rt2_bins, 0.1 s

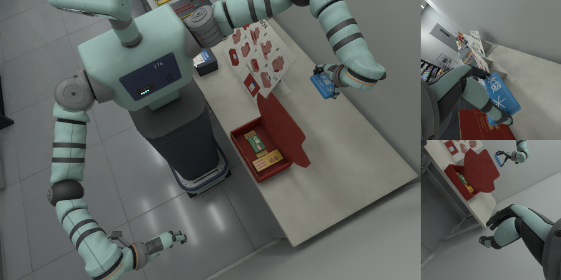R 551 -178 1131, 18 17 -97, 0 99 17, 26, tips 13 20 104, 17 59 106, 3 59 105. L 362 505 1177, 1 4 -100, 98 -18 0, 81, tips 13 15 101, 18 -93 103, 4 -93 104. Base. Camera 624 -7 1859, -39 10 -92, 48 87 -11

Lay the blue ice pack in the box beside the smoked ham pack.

0 128 128 128 128 128 128 172 128 128 128 128 128 128 128 128 128 131 111 136 127 127 124 2 128 128 128 128 128 128 128 128 128 128 128 128
